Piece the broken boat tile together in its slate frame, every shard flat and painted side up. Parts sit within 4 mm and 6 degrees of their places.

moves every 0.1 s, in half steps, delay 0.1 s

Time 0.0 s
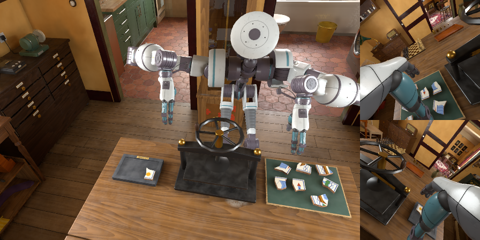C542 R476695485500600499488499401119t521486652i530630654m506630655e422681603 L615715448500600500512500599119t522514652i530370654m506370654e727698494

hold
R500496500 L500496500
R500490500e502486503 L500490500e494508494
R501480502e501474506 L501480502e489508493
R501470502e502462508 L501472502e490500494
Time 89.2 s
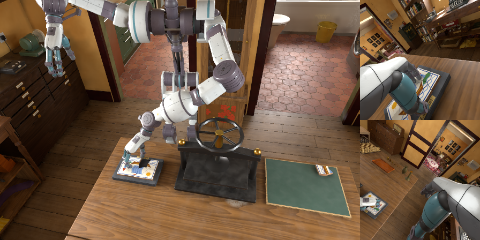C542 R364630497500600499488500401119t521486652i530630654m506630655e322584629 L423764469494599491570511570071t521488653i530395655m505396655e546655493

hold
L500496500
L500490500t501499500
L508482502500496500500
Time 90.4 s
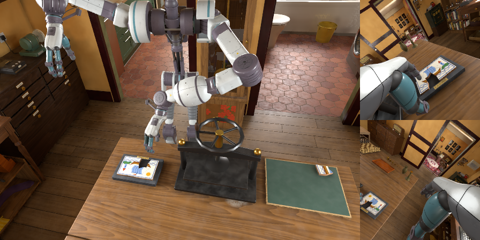C542 R364630497501600499488499401119t521486652i530630654m506630655e322584629 L452746481497599490532511594071t522487653i530396655m506396655e567651497

L622460543502448496500e567492524
L626466538502448496500e569494527
L630472534502448496500e572496532
L633480530503450498500e578498538
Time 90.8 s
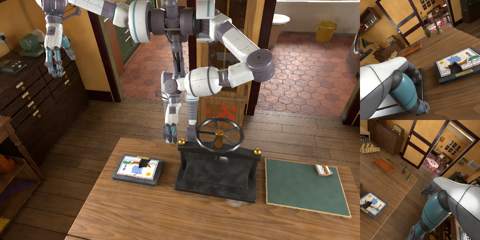C542 R364630497501600499488499401119t521486652i530630654m506630655e322584629 L478738489500600491495509599072t522488653i530396655m505396655e583649502

L634486524503452498500e583500544
L636494519504454495500e586502552
L636498512502458496500e590496564
L638504503503462498500e596490574
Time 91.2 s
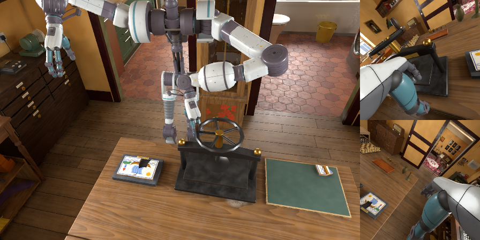C542 R364630497501600499488499401119t521486652i530630654m506630655e322584629 L507735494503600493462507592072t522488653i530396655m505396655e602650513

L639512501503466498500e596492583
L638516495502472499500e593490589
L635514487500476500500e588486597
L636520484502478499500e580488599
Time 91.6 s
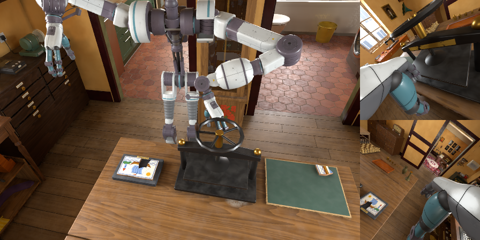C542 R364630497501600499488499401119t521486652i530630654m506630655e322584629 L536737493504600496442506581072t522488653i530396655m505396655e623647530

L635518478500480500500e569488599
L632520472500480500500e560488592
L633522470500480500500e549492585
L631518464500478500500e537494573
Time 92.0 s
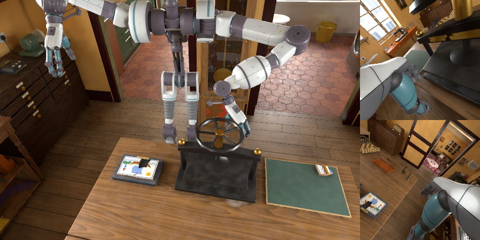C542 R364631497501600499488499401119t521486652i530630654m506630655e322584629 L564742488504600498430505572072t522488653i530396655m505396655e638645551

L629518460500478500500e528494560
L629518456500476500500e520496546
L628516454500474500500e515494533
L626516450498472501500e509494520
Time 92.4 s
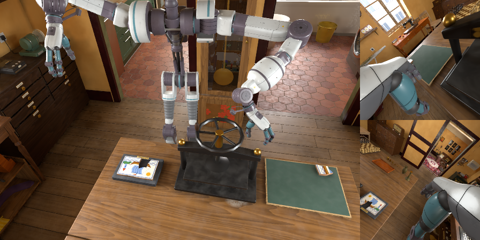C542 R364630497500600499488499401119t521486652i530630654m506630655e322584629 L591746480504600499419503559072t522488653i530396655m505396655e645643565

L625516449498470501500
L623516445499468498500
L622518443499466498500
L621522442500466500500
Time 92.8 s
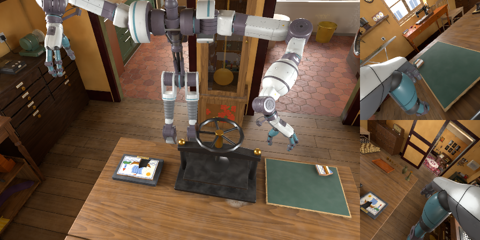C542 R364630497500600499488499401119t521486652i530630654m506630655e322584629 L618750469503600500408503539072t522488653i530396655m505396655e646643567

L620524440498464501500e480506458
L617528439497462499500e473508444
L617530439499462498500e467514438
L610536443499464498500e461524428
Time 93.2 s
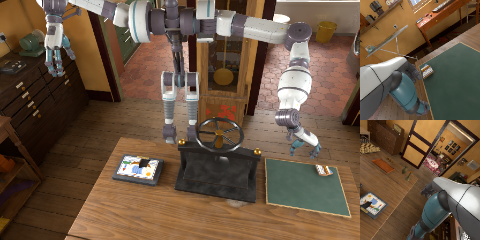C542 R364630497500600499488499401119t521486652i530630654m506630655e322583629 L643755456501600501401501513072t522488653i530396655m505396655e642644559

L602534446499466498500
L584528454499472498500
L562522467498478497500
L535514480498488497500
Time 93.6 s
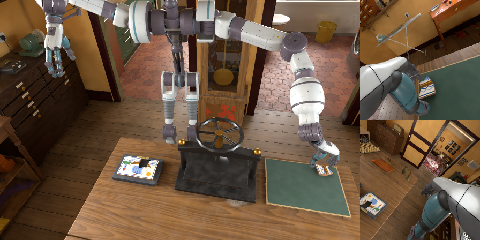C542 R364630496500600499488499401119t521486652i530630654m506630655e322584629 L664762446500600502400500490072t522488653i530396655m505396655e634650545

L511506491
hold
L497500499499500498500
hold
